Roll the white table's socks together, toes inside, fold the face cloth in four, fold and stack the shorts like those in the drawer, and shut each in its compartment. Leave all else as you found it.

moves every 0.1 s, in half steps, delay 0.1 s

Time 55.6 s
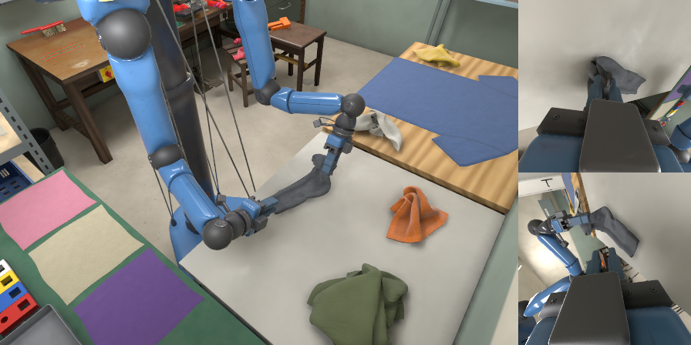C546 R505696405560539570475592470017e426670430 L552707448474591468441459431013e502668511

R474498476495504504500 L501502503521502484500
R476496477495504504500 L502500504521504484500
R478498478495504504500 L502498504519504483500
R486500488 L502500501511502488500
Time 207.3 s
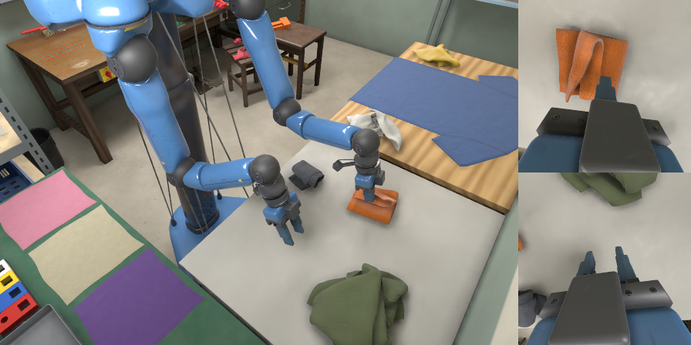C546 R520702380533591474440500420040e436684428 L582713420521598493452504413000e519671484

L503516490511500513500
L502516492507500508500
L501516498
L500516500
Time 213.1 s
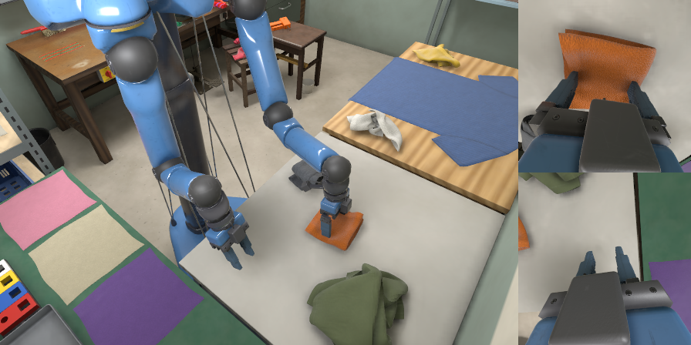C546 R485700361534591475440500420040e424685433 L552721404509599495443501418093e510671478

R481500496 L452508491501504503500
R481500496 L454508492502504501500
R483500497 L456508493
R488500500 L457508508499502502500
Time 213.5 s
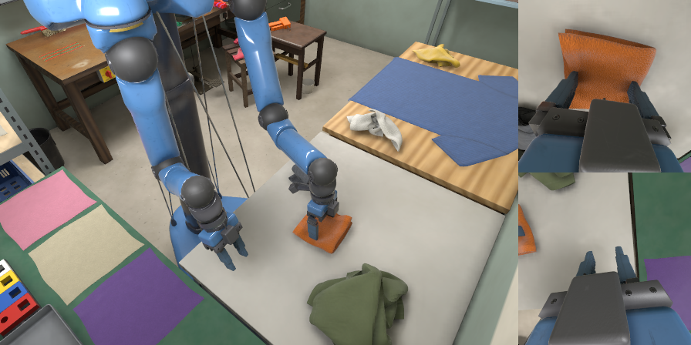C546 R481699360534591474440500420040e423685434 L542721402509599495440501420093e506672478

R492500502 L458508522
R495500504 L458508529501502503500
R495500504 L458508529
R496500502 L460508530502502501500
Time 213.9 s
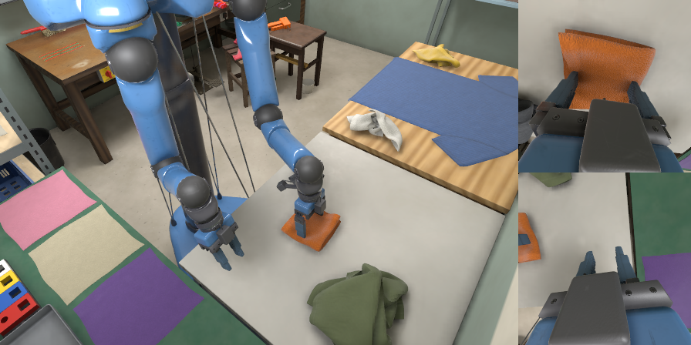C546 R479700360534591475440500420040e423685435 L533721405509599494439500420093e502675483

R496500502 L459508532
R495500504 L459508532
R495500504 L458508529501502503500
R495500504 L460508530
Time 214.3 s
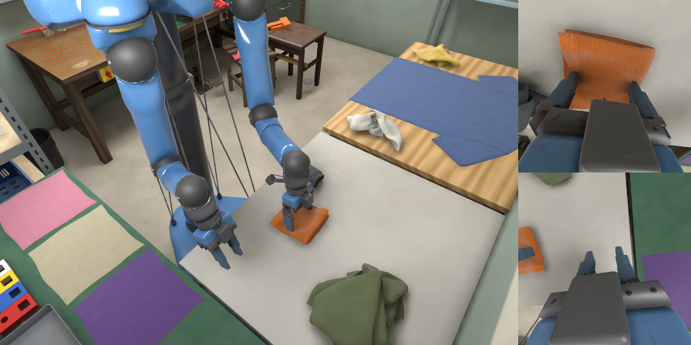C546 R478700361534591474440500420040e422685436 L525721411509599494439501421093e497679489

R495500504 L459508532
R495500504 L459506532
R494500503 L460506530500502500500
R494500503 L460508530
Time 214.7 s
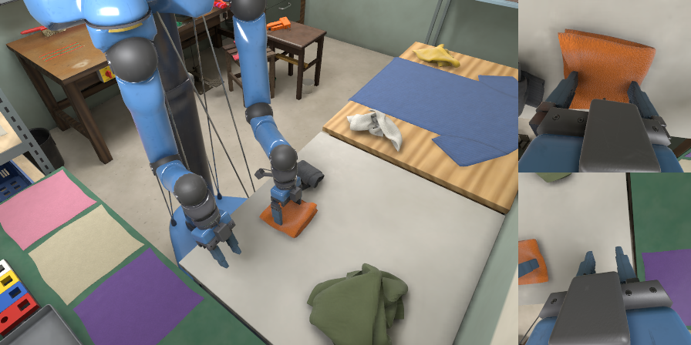C546 R476700362534591475440500420040e421685437 L516721417508599494438500422093e494681496

R496498502 L463508529
L476506518
R499500502 L491506508
hold
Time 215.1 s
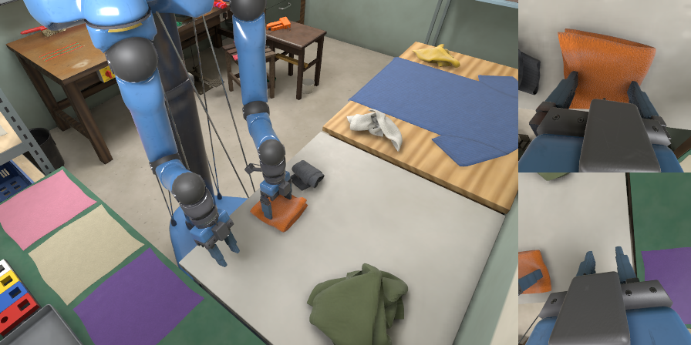C546 R476699363534591474440500420040e421685438 L509721422509599493437500422093e491683502

hold
L498476503501502503500
L501448505
L514446508496500495500
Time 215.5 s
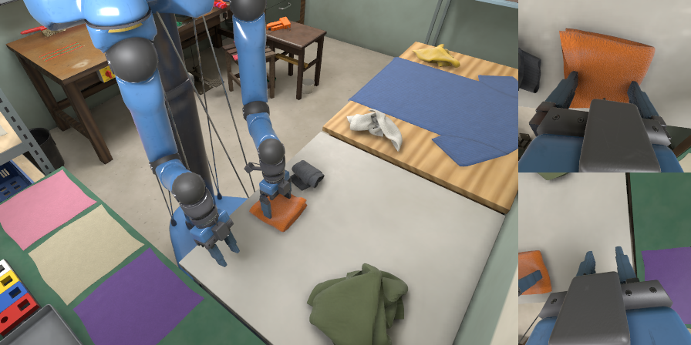C546 R475700363534591475440500420040e421685439 L509719422508599494437500423094e491683501

L525456509490500490500
R500500500 L530460512489500487500
L530462512489500487500
L518478508493500492500
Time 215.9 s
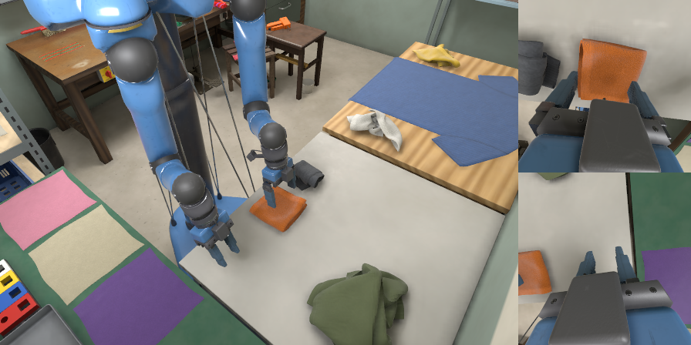C546 R475700363534591475440500420040e421685438 L514708424514598488437500423094e492683503

hold
hold
hold
hold
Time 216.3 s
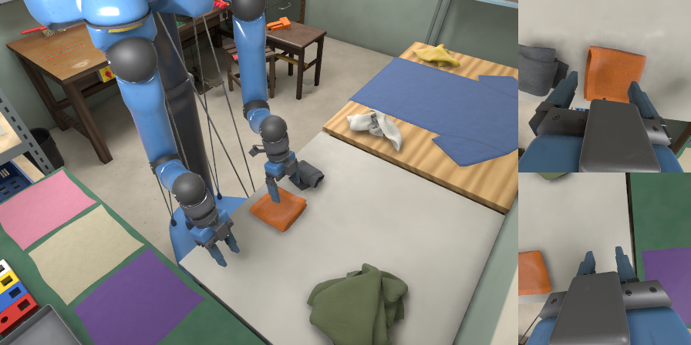C546 R475700363534591475440500420040e421685438 L516706425518597485437500423094e491683504

L526498526499500497500
L553496553498500496500
L562494565496500495500
L562494565496500495500
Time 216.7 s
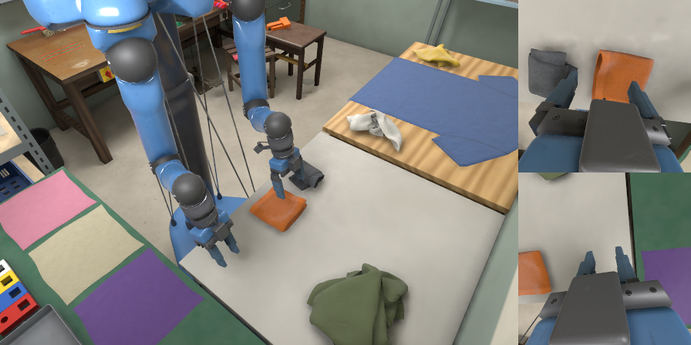C546 R475700363534591475440500420040e421685438 L522705430519597484437500423094e491684509

L563496563497500494500
L562494561497500494500
L561494562497498494500
L561494562497498494500
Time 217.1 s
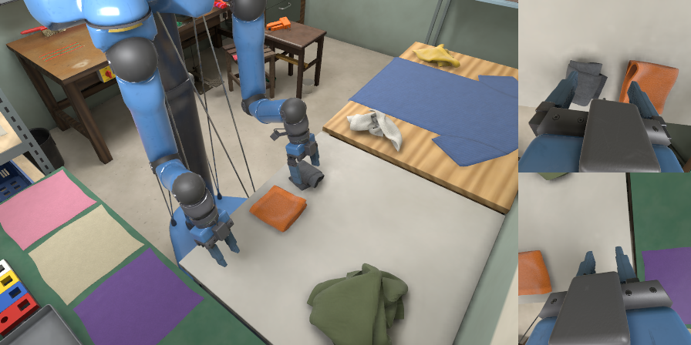C546 R476700363534591475440500420040e421685439 L536704445523596481436500423094e489685519

L561496562497500494500
L561496562497500494500
L562494565497500494500
L557494558497500494500
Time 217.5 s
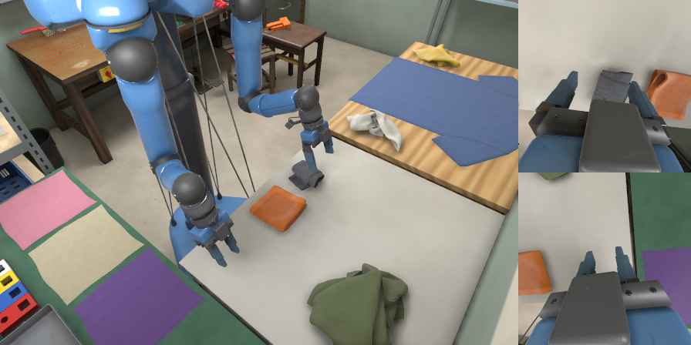C546 R475700363534591475440500420040e421685438 L549703459527594478437500423094e485685523

L535498536
hold
hold
L499498497500498500500
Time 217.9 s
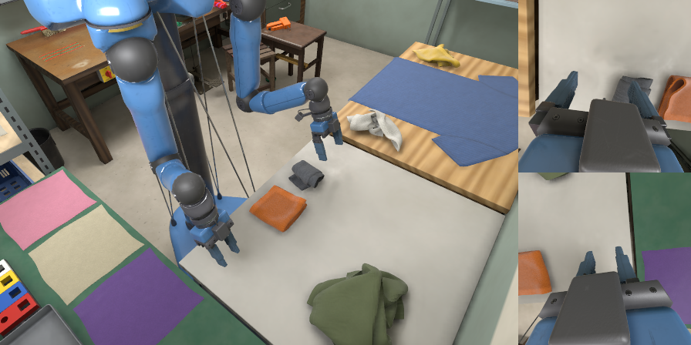C546 R476700363534591475440500420040e421685438 L557702467529593476436500423094e484685524

hold
hold
hold
B494500500
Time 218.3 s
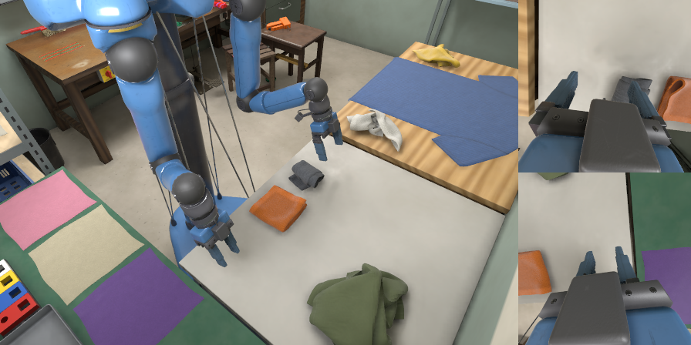C546 R475700363534591475440500420040e421685438 L557702467529593476437500422094e484685524

B484500500
B473500500
B462500500
B453500500
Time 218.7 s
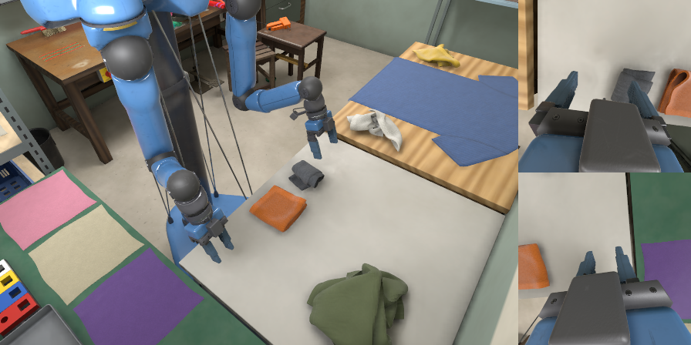C546 R470700367533591475440500420040e416685442 L551703471529593477437500422094e479685527

B446500500
B441500500
B437500500
B436500500
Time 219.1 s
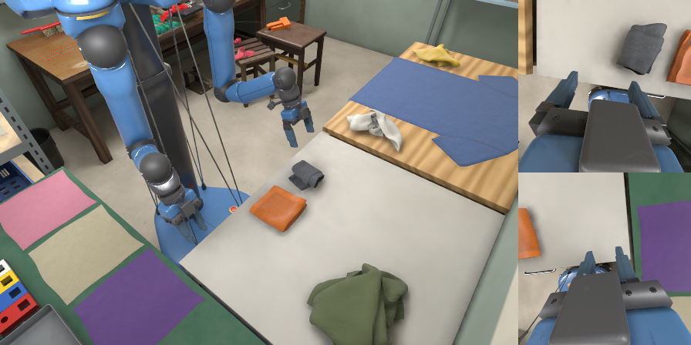C546 R449700383533591475440500420040e397685456 L531702487529593477437500422094e460685541

B437500500
B439500500
B443500500
B449500500
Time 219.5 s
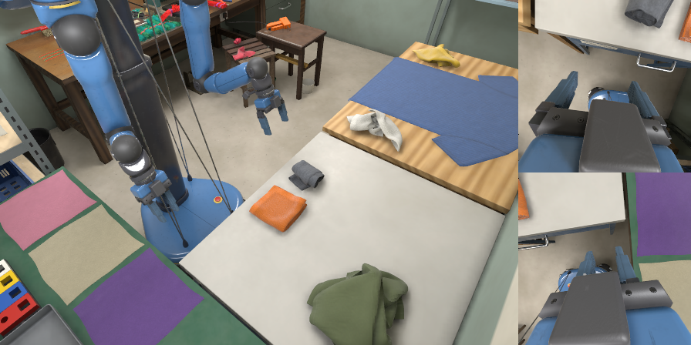C546 R426699400534591474440500420040e374685474 L508702504529593476437500422094e438685559

B457500500
B466500500
B477500500
B488500500
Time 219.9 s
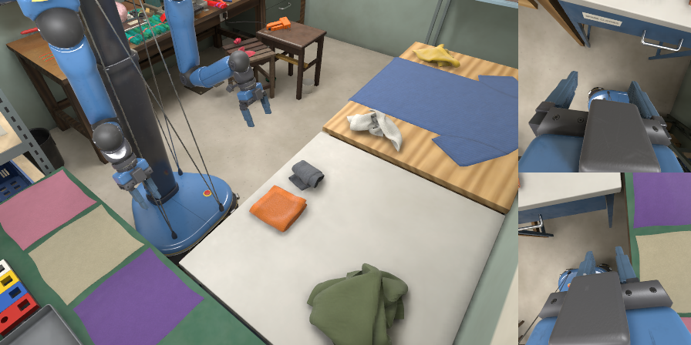C546 R412699411534590474440500420040e358685486 L493702515529593476437500422094e422685571

hold
hold
hold
hold
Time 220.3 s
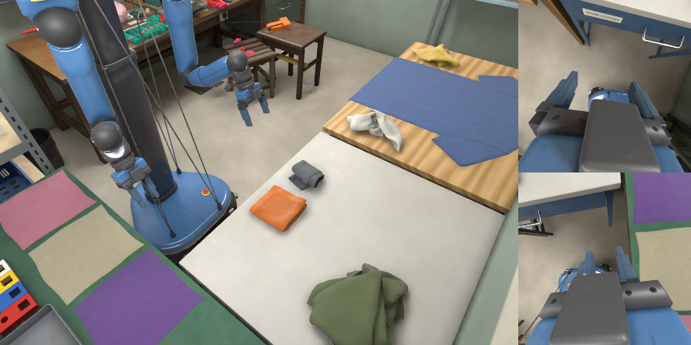C546 R411700411534591475440500420040e356685487 L493702515529593476437500422094e419685573

hold
B500500500 E501500
E516497
E544492
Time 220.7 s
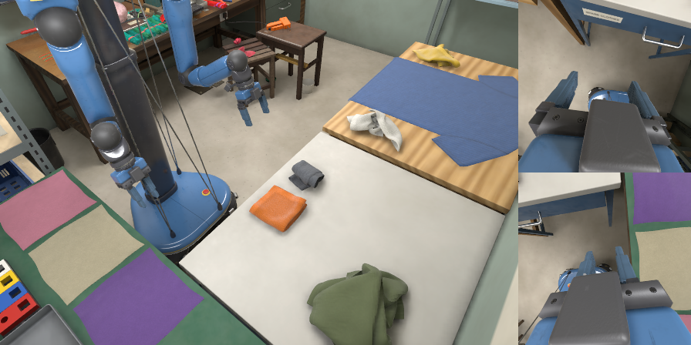C546 R411699412534591474440500420040e356685487 L493702516529593476437500422094e420685572

E571487
E583485
E572487
E545492
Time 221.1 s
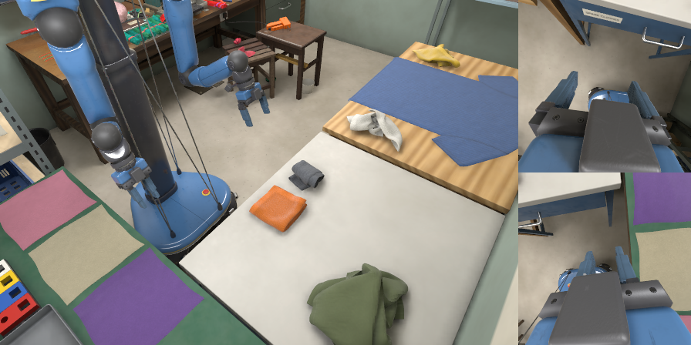C546 R411700411534591475440500420040e356685487 L493702515529593476437500422094e420685572

hold
hold
hold
hold
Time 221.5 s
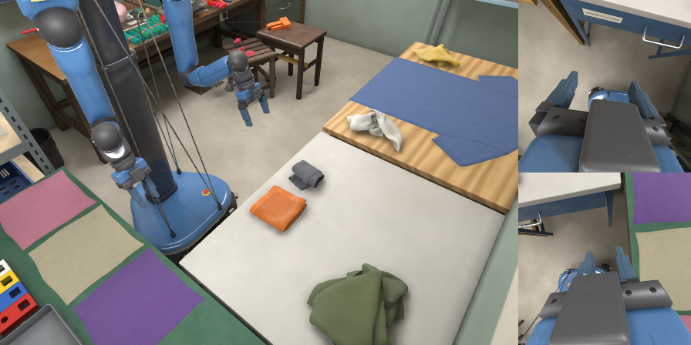C546 R411700411534591475440500420040e356685487 L493702515529593476437500422094e420685572

hold
hold
R522508513494488502496
R545518529488476504500
R554520535486472505500
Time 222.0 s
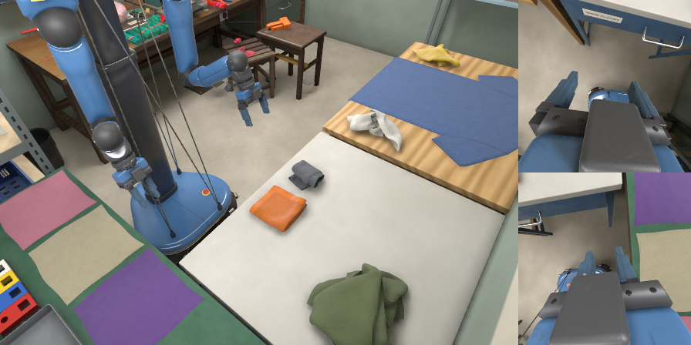C546 R413700412534590474443498418040e356685488 L493702515529593476437500422094e420685572

R554518535484472505500
R551520534485472504500
R551520534486472505500
R553520533486472505500
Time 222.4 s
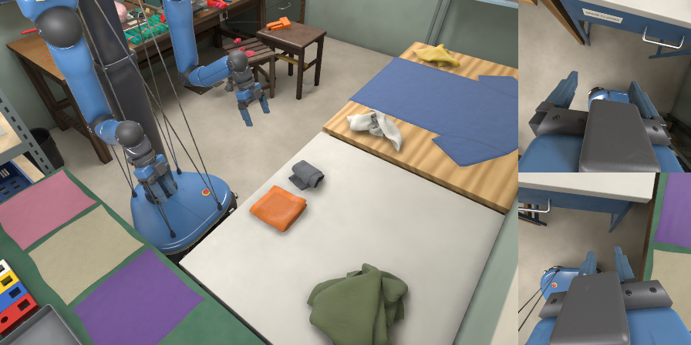C546 R425705420536589471462486409036e352684490 L493702516529593476437500422094e420685572

R553520533486472505500
R553518533485472504500
R551518534485472504500
R547522532486474505500
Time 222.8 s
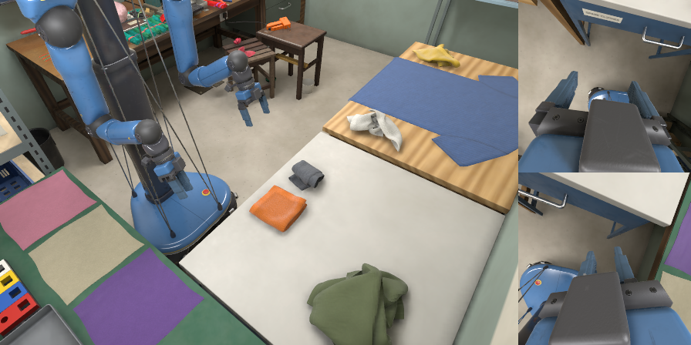C546 R437710428539587470483474405036e351684488 L493702515529593476437500422094e420685572

R543524527486474505500
R542524526486476505500
R543524527485476506500
R543524527485476506500
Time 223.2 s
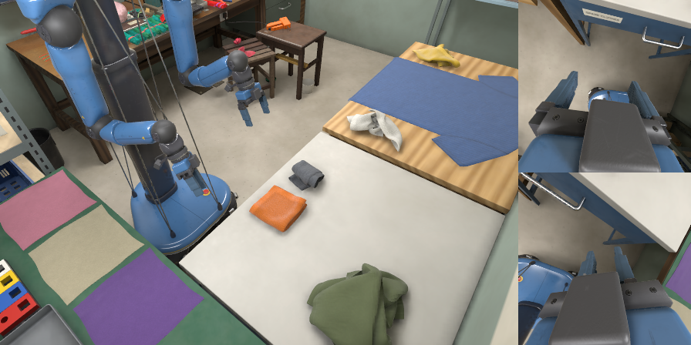C546 R447715434541585468503464407036e353685486 L493702515529593476437500422094e420685572

R542524526486476505500
R543524527486476505500
R543524527485476506500
R542524526485476506500
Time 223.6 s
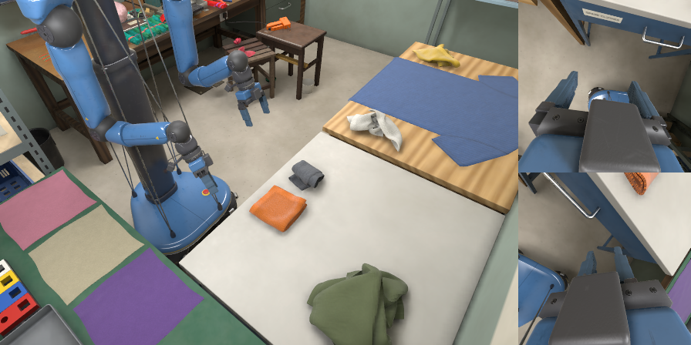C546 R457721440543584466522454414036e356685484 L493702515529593476437500422094e420685572

R543524527485476504500
R543522527485476504500
R543524527485476506500
R543524527485476506500
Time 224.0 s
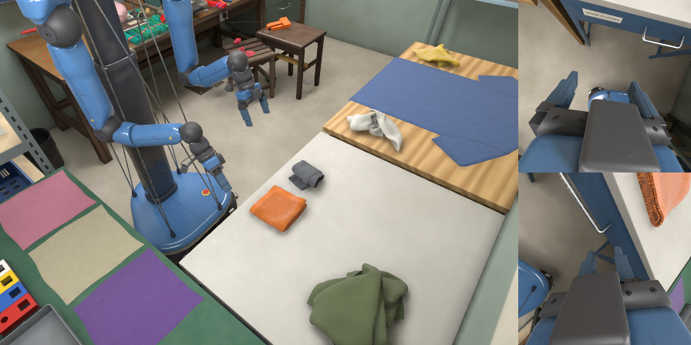C546 R466726446546581464539445426036e361685483 L493702515529593476437500422094e420685572

R542524526485476506500
R540530520488480507500
R535538513488484507500
R533542510488486507500
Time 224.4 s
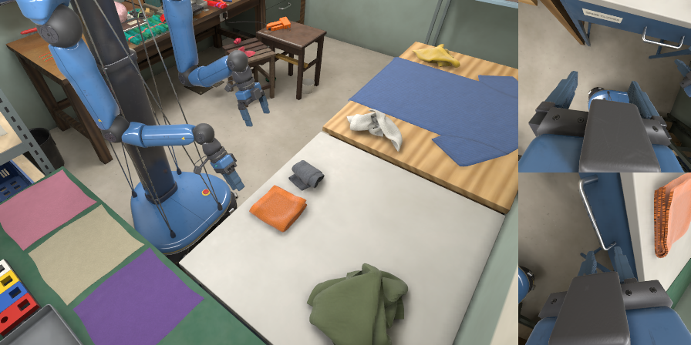C546 R477733452548580463555440442036e370684482 L493702515529593476437500422094e420685572

R532538509489486506500
R519522506
hold
R500498500
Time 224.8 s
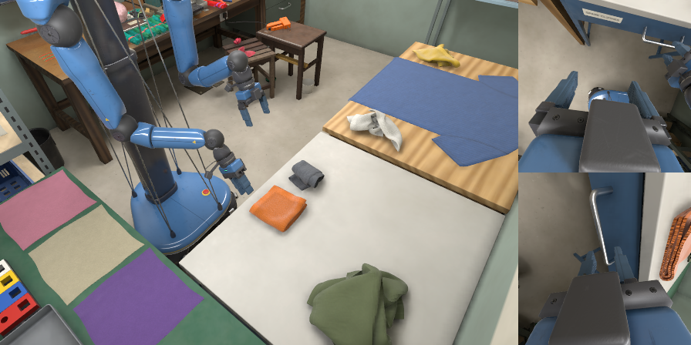C546 R482740453548579461561439451036e375683482 L493702515529593476437500422094e420685572

hold
R500500500
R502504499
R505508496
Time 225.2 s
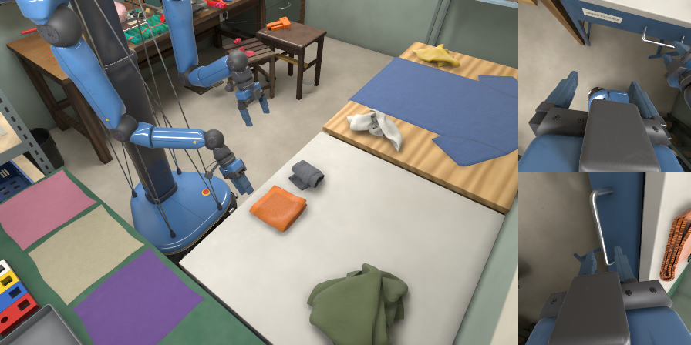C546 R482740454548579461561438450036e375683482 L493702515529593476437500422094e420685572

R505508494
R504508495
R503508498
R505508496
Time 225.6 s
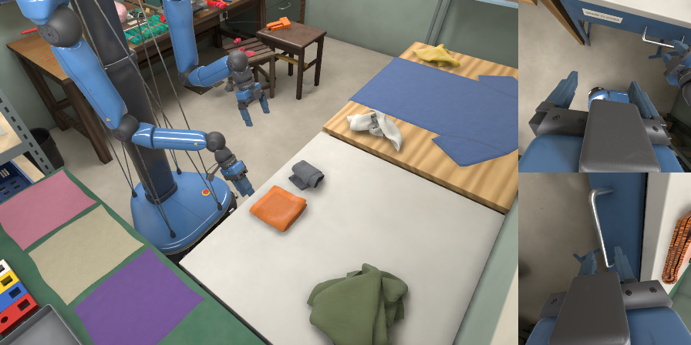C546 R483742452548579461561438450036e376683482 L493702515529593476437500422094e420685572

R505508496
R505508496
R505510496
R505508496
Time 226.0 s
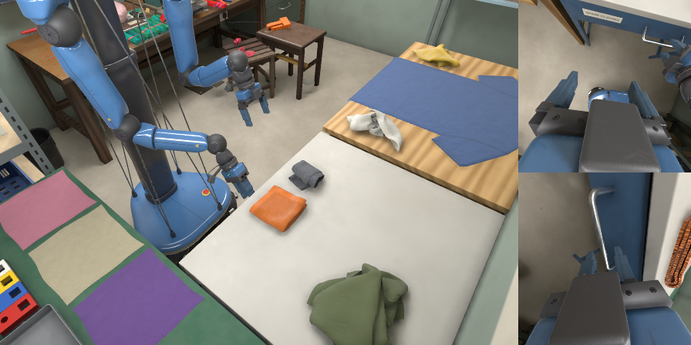C546 R484744452548579461561439450036e378683481 L493702515529593476437500422094e420685572

R505508496
R505508496
R505508496
R504510495
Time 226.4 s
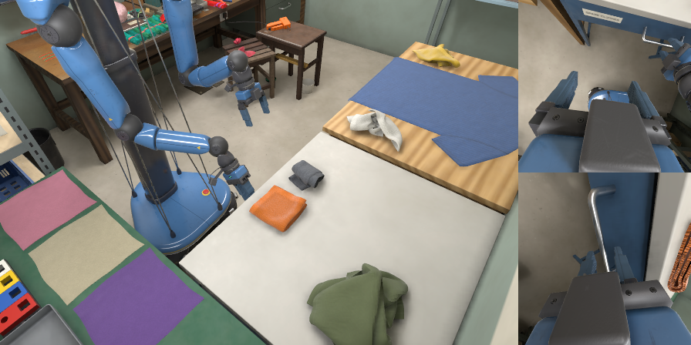C546 R485746451548579461561438450036e380682481 L493702515529593476437500422094e420685572

R504508495
R505508496
R505508496
R505508496
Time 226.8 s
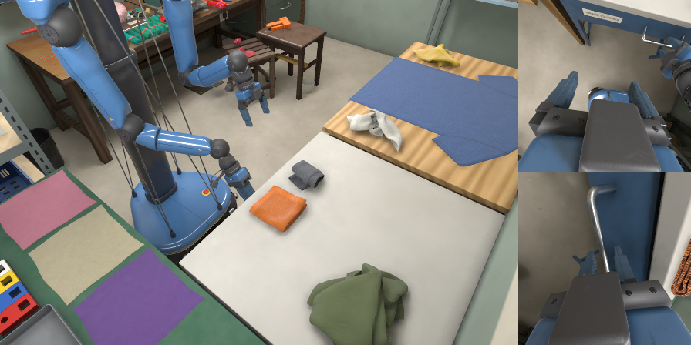C546 R486748450548579461561438450036e381682481 L493702515529593476437500422094e420685572

R505510496
R505508496
R505508496
R503506498
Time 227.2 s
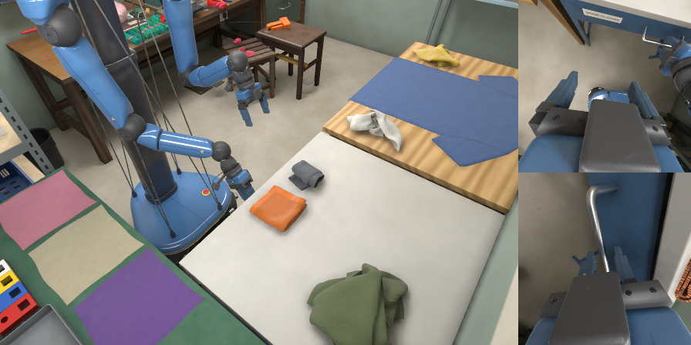C546 R488750449548579461561438450036e383681480 L493702515529593476437500422094e420685572

R502502499
hold
hold
R500500500500498500464
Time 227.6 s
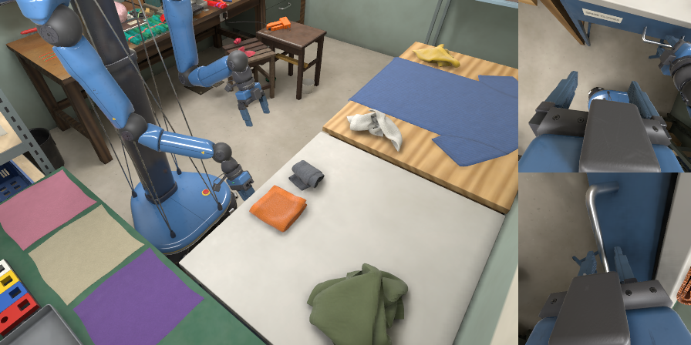C546 R488751449548579461561438450036e384681480 L493702515529593476437500422094e420685572

hold
hold
hold
hold
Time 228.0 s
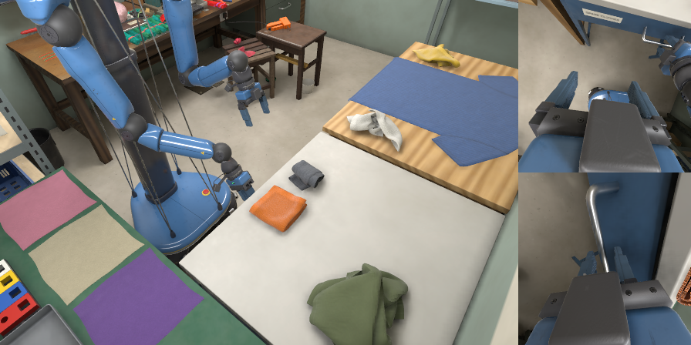C546 R488751448548579462562438451033e384681480 L493702515529593476437500422094e420685572

hold
hold
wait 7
R497498502
R492498506
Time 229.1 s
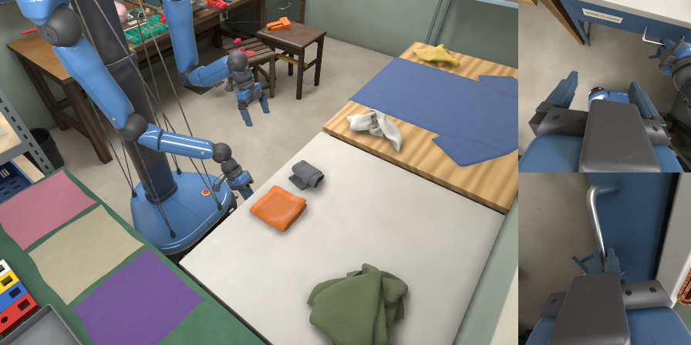C546 R488751449548579462562439451012e384681480 L493702515529593476437500422094e420685572

R487498510
R484498515
R479498519
R474500522
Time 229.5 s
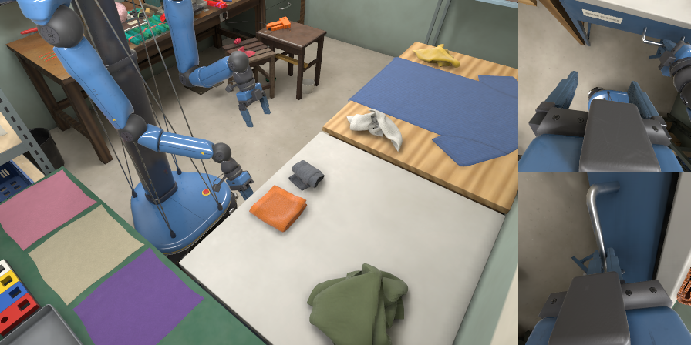C546 R488751449549578461561438451012e383681480 L494702515529593477437500422094e420685572

R466500528
R457500535
R450500540
R450500540
